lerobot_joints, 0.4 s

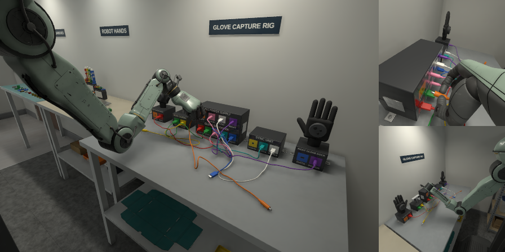R joints -8 26 101 -43 -105 90, 690 -58 112, 42 -2 -91, -5 -100 0, 0, tips 22 42 129, 26 65 131, 8 55 75, -13 52 67. Torso joints 554. Base. Camera -70 -559 467, 74 53 -40, 59 -81 1
{"j1.pos": -8.0, "j2.pos": 25.7, "j3.pos": 101.0, "j4.pos": -42.7, "j5.pos": -105.0, "j6.pos": 89.7, "grip.pos": 0, "thumb_x.pos": 22.5, "thumb_y.pos": 42.2, "thumb_z.pos": 128.9, "index_x.pos": 26.1, "index_y.pos": 65.5, "index_z.pos": 131.3, "middle_x.pos": 8.4, "middle_y.pos": 54.8, "middle_z.pos": 74.6, "ring_x.pos": -13.4, "ring_y.pos": 52.2, "ring_z.pos": 66.6, "t1.pos": 553.8, "forward.pos": 0.0, "left.pos": 0.0, "turn_left.pos": 0.0}

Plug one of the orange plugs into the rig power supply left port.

{"j1.pos": -7.7, "j2.pos": 27.2, "j3.pos": 98.7, "j4.pos": -42.4, "j5.pos": -105.3, "j6.pos": 89.3, "grip.pos": 0, "thumb_x.pos": 23.8, "thumb_y.pos": 51.7, "thumb_z.pos": 123.9, "index_x.pos": 27.1, "index_y.pos": 55.5, "index_z.pos": 125.3, "middle_x.pos": 8.5, "middle_y.pos": 54.9, "middle_z.pos": 74.7, "ring_x.pos": -13.4, "ring_y.pos": 52.2, "ring_z.pos": 67.3, "t1.pos": 553.8, "forward.pos": 0.0, "left.pos": 0.0, "turn_left.pos": 0.0}
